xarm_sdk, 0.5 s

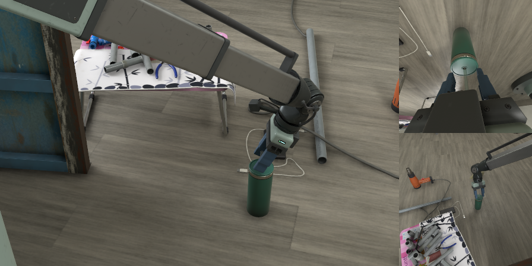R 576 552 180, -42 3 -91, -8 -100 0, 50. Camera 436 -572 1141, -1 79 -62, 100 1 0
arm.set_servo_cartesian([576.5, 552.2, 180.3, 180.0, 24.7, -4.8])
arm.set_gripper_position(448)

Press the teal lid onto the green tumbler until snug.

arm.set_servo_cartesian([641.4, 546.1, 253.2, 180.0, 24.6, -5.1])
arm.set_gripper_position(701)
